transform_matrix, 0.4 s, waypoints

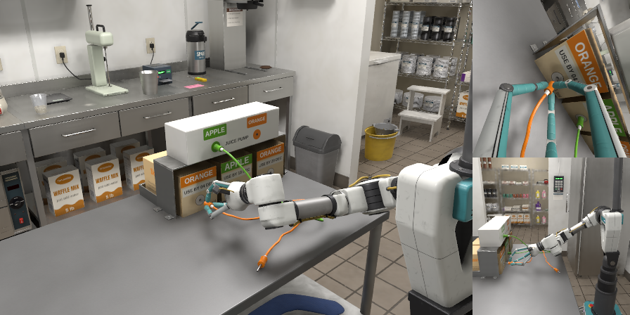R 681 190 48, 86 14 -49, 38 -81 44, 14, tips 0 -14 197, 9 4 197, -13 8 198. Camera -355 718 667, 79 -48 -37, -52 -85 -1
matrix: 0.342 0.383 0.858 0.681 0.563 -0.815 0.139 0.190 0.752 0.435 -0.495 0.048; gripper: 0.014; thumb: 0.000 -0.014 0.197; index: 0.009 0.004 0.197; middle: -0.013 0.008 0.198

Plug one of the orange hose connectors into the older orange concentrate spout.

matrix: 0.342 0.384 0.858 0.690 0.563 -0.815 0.140 0.192 0.753 0.435 -0.495 0.047; gripper: 0.001; thumb: -0.001 0.000 0.192; index: 0.008 0.003 0.197; middle: 0.003 -0.009 0.189
